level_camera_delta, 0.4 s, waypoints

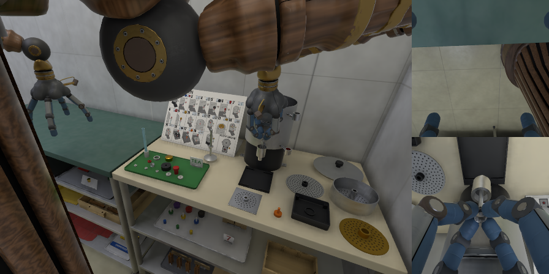R 220 331 669, 13 98 17, -34 -12 93, 14, tips 0 -17 178, 17 -1 178, 0 16 178, -16 0 178. L -612 359 804, 0 100 1, 94 0 34, 195, tips 0 110 179, 110 0 179, 0 -110 179, -110 0 179. Base. Camera 548, 1 46 89, 100 -2 0

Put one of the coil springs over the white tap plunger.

R500516500500500500486t500506497i492499496m500491495r510501495 L500500500 B500500500
